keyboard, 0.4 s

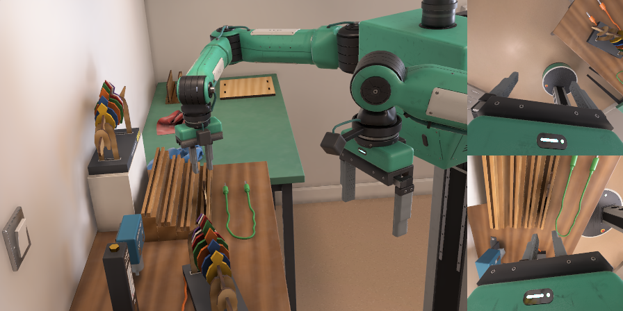R -130 669 1357, 0 100 0, 92 0 40, 28. L 180 478 780, -1 100 1, -47 -1 89, 110. Camera 852, -3 43 90, 100 7 0

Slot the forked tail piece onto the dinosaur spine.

R> a8 f49 w80 e15
